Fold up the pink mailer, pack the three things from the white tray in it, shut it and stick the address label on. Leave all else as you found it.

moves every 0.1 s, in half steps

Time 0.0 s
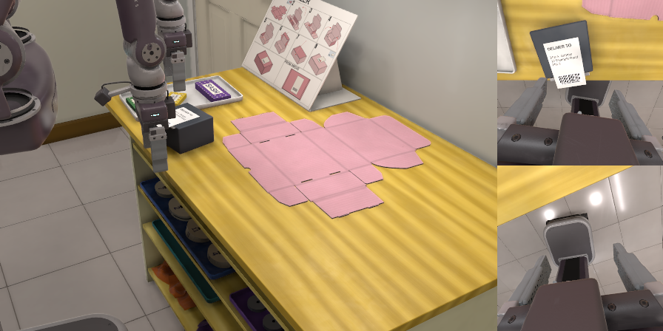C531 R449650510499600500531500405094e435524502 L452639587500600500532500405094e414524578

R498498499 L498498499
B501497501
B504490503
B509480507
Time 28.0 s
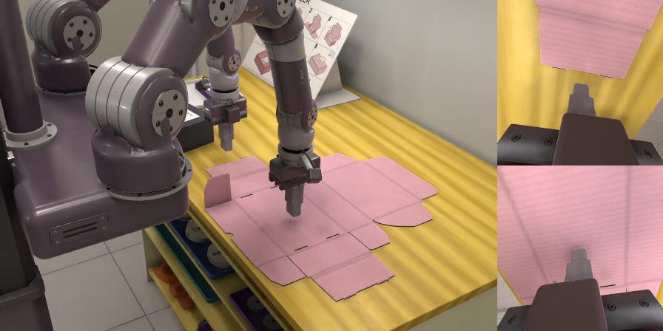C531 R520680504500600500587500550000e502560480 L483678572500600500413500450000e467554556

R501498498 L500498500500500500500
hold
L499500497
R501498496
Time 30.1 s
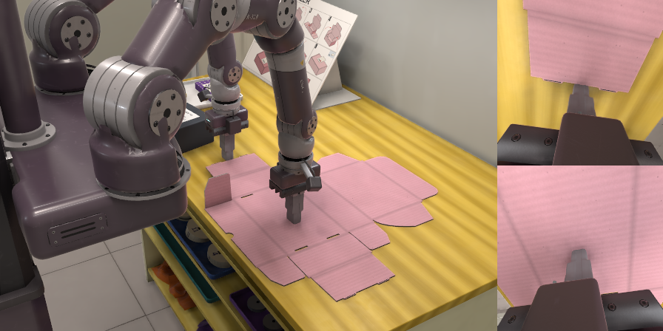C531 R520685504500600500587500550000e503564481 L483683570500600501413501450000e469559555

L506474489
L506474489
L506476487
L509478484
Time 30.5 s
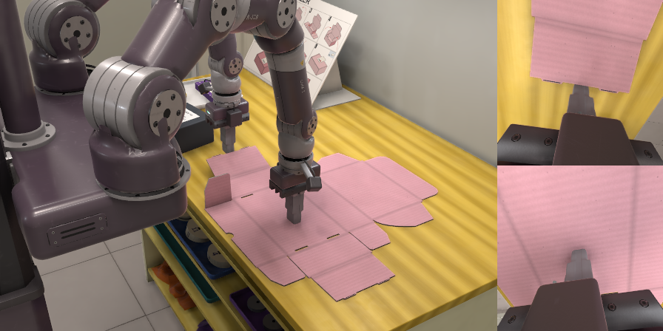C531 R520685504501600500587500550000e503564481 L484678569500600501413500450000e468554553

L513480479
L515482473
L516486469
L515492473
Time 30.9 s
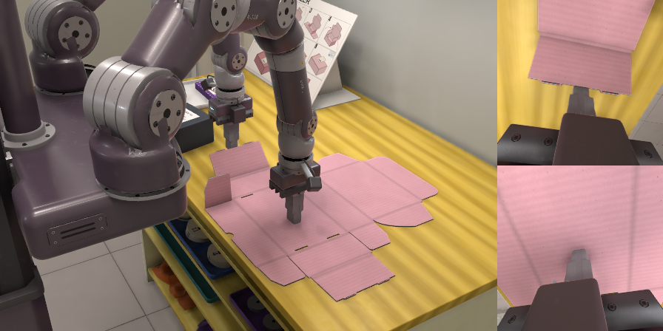C531 R520685504501600500587500550000e503564481 L486674564500600501413500450000e470550550

L501504498
L486516523
L478516537
L477508539
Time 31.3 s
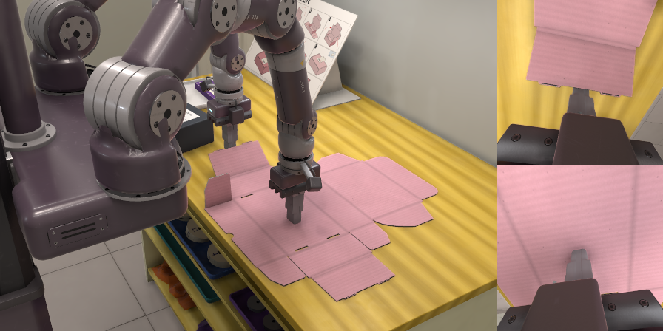C531 R520685504500600500587500550000e503564481 L484676568500600500413500450000e468553553

L488486524
L499468504
L501474496
L501492498
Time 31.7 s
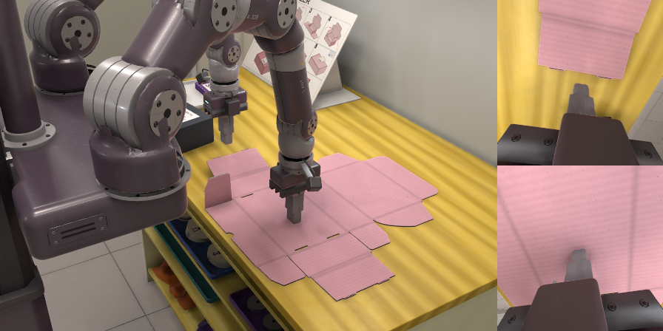C531 R520685504501600500587500550000e503564481 L483672570500600500413500450000e466549554

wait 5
L503498499
hold
hold
hold
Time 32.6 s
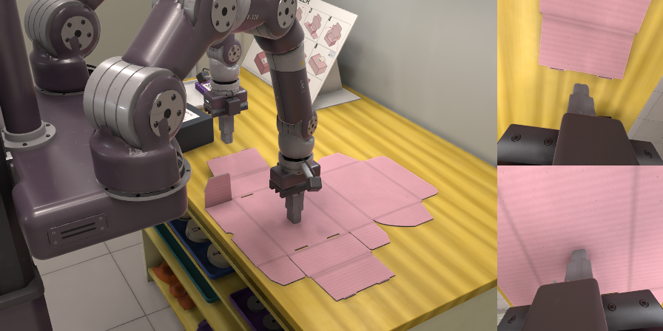C531 R520685504500600500587500550000e503564481 L483672570500600500413500450000e466549554

R499496496 L517496474
R505476491 L534494446
R527464481 L546494420
R548468467 L554498404
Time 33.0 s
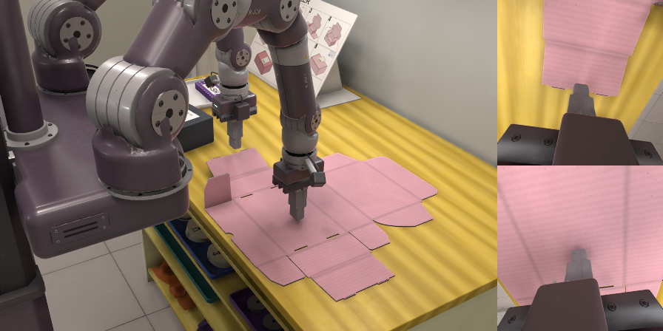C531 R522682503500600500587500550000e504560479 L488671563500600500413500450000e471548546

R563480459 L558504397
R571494455 L558510397
R575498455 L560512397
R575496457 L561512402
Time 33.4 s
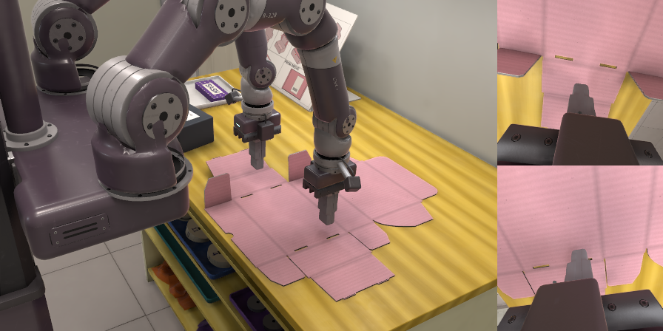C531 R538679493500600500587500550000e513560471 L503673538500600501413500450000e480550529

R573496454 L569514423
R573498454 L575516455
R575496457 L585518496
R572496458 L591520529
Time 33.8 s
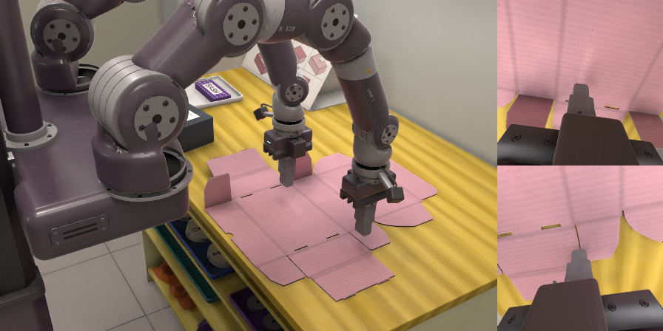C531 R555678483499600501587500550000e522563462 L520677528500600500413500450000e487558521

R560498464 L582520539
R545498472e511512487 L563514533e520554517
R524496485e512512489 L536506520e513532512
Re505506497
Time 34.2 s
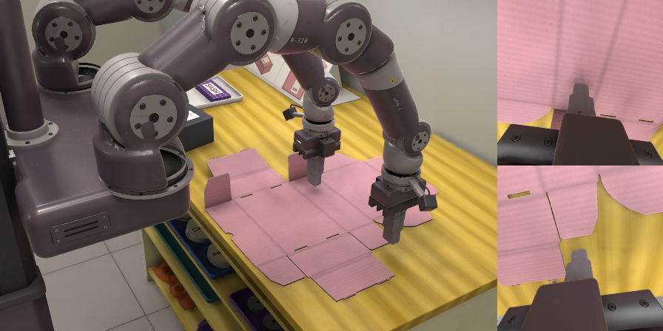C531 R565678477500600500587500550000e526565457 L534680535499600500413499450000e491569524

hold
hold
hold
R498500499
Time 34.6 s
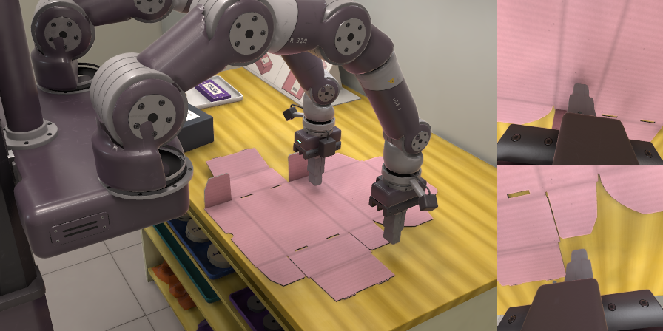C531 R565678477500600500587500550000e526566458 L534680535500600500413500450000e491569524

R497500501 L497500501
hold
hold
L497498501
R498500499
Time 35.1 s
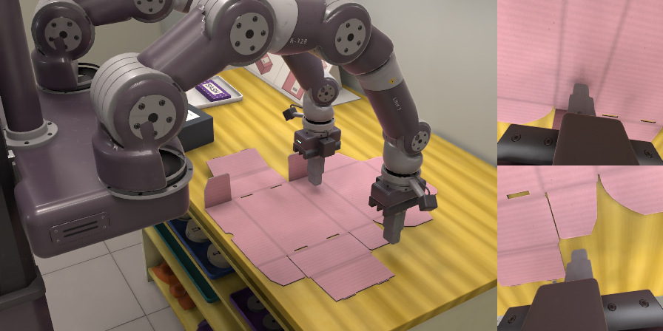C531 R565678477500600500587500550000e526566458 L534680536500600500413500450000e491569524

hold
R496508501 L496504499
R492522499 L496516499
R492532499 L496524501
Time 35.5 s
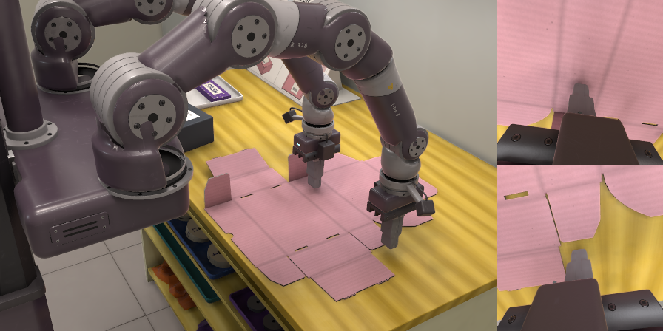C531 R565682477500600500587500550000e527568458 L534683535500600500413500450000e491570524

R494532500 L497524501
R496522501 L498522499
R495512503 L498516499500502500500
R496504507 L494518498
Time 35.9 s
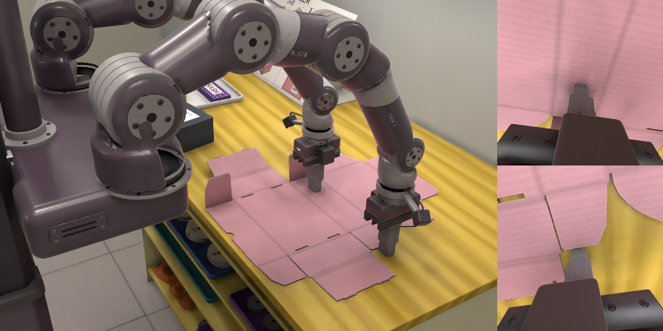C531 R564686477500600500587500550000e527572459 L534685536501600500413501451000e491574525

R491504514 L494518498499500502500
R491504514
R495502509
R495498509
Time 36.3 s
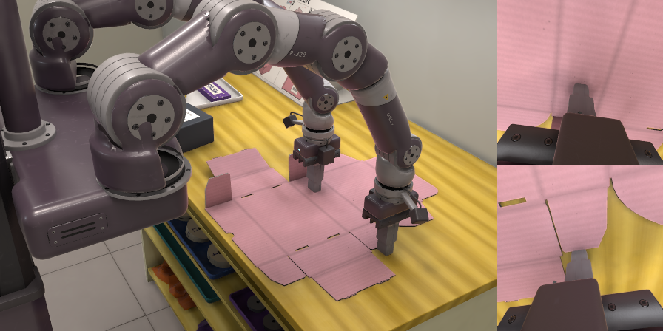C531 R563686478500600500587500550000e526573460 L534685536500600501413500450000e491574525

R496492507
R496482507
R493476508
R493474508
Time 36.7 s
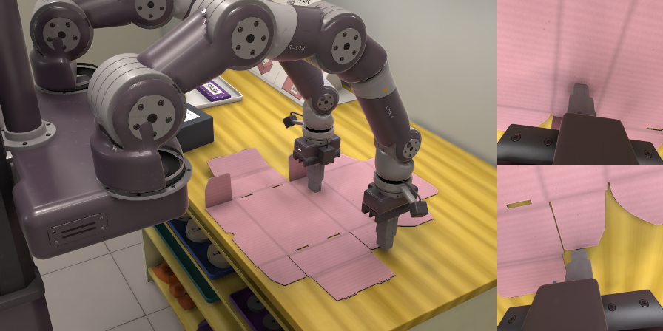C531 R563682479500600500587500550000e526570460 L534685536500600500413500450000e491574525

R496476507
R499482504
R499492502
hold
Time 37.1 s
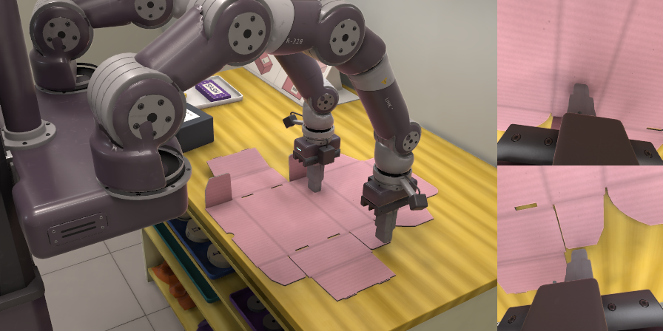C531 R562679480500600500587500550000e525567460 L534685536500600500413500450000e491574525

R500498500
hold
R503498497
R510498488
R512504487
